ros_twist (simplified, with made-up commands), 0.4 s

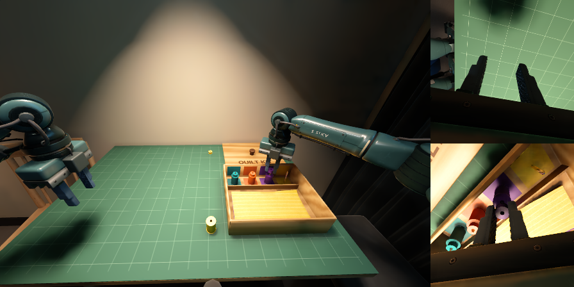R 548 -228 882, 0 0 -100, -49 -87 0, 19. L 373 335 966, -1 0 -100, 100 1 -1, 44. Base. Head -1 31. Camera 119 -1 1259, 86 -1 -52, -2 -100 0

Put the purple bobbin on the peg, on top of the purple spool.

right_twist: {linear: {x: 0.001, y: -0.001, z: -0.022}, angular: {x: 0.00, y: 0.00, z: 0.00}}
right_gripper: {position: 0.016}
left_twist: {linear: {x: 0.000, y: 0.000, z: 0.000}, angular: {x: 0.00, y: 0.00, z: 0.00}}
left_gripper: {position: 0.044}
cmd_vel: {linear: {x: 0.000, y: 0.000}, angular: {z: 0.000}}
head: {pan: 0.00, tilt: 0.00}
